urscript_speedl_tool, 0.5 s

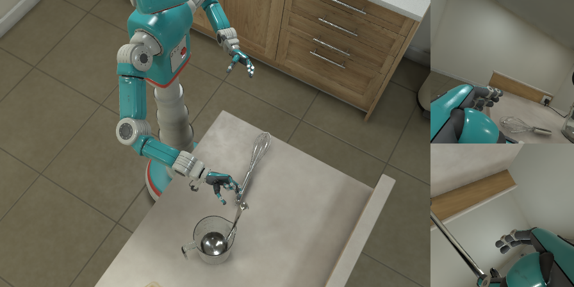R 30 1235 478, 42 1 -91, 90 15 42, 34, tips 10 9 82, 16 53 83, 4 53 83, -7 27 44, -14 26 39. L 67 1314 970, -24 12 -96, -96 13 25, 63, tips 10 8 81, 14 -69 82, 3 -70 83, -8 -70 80, -19 -69 68. Camera 2390, -1 88 47, 100 1 0

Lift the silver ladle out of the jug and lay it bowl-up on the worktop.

speedl(in_tool([0.000, 0.005, 0.080, 0.02, -0.01, 0.02]), a=5) # right
rq_move(179) # right
set_thumb([0.000, 0.010, 0.000]) # right
set_index([0.000, -0.015, 0.000]) # right
set_middle([0.000, -0.015, 0.000]) # right
set_ring([0.000, 0.000, 0.000]) # right
set_little([0.000, 0.000, 0.000]) # right
speedl(in_tool([0.000, -0.001, 0.001, 0.00, 0.00, 0.00]), a=5) # left
rq_move(0) # left
set_thumb([0.000, 0.000, 0.000]) # left
set_index([0.000, 0.000, 0.000]) # left
set_middle([0.000, 0.000, 0.000]) # left
set_ring([0.000, 0.000, 0.000]) # left
set_little([0.000, 0.000, 0.000]) # left
